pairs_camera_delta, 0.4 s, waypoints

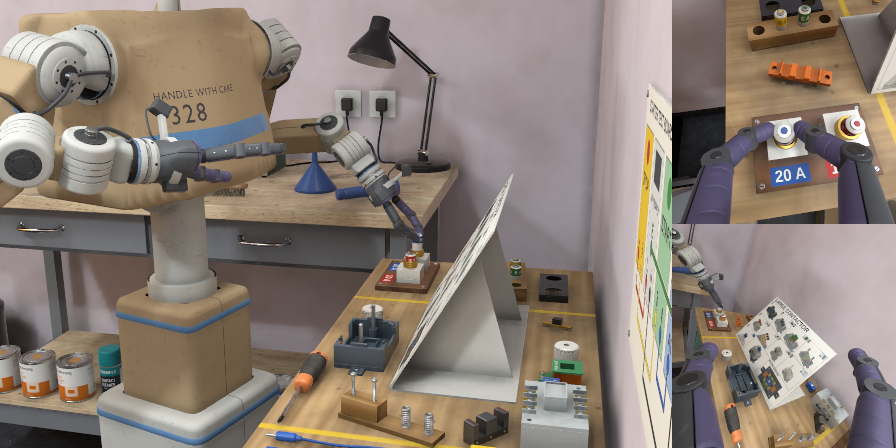R -125 -86 1168, 79 -3 61, 59 -21 -78, 126, tips 0 -74 146, 0 74 147. L 177 23 1810, 61 79 -5, -37 23 -90, 16, tips 0 17 146, 0 -16 146. Base. Camera 578, -2 -97 -26

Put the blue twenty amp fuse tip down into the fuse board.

L: position x=+0 y=+21 z=+5 rotation rx=+0.0 ry=-0.1 rz=+0.0 grip=-15 thumb thumb_x=+0 thumb_y=-10 thumb_z=-4 index index_x=+0 index_y=+15 index_z=-6 | base forward=+0 left=+0 turn_left=+0.0
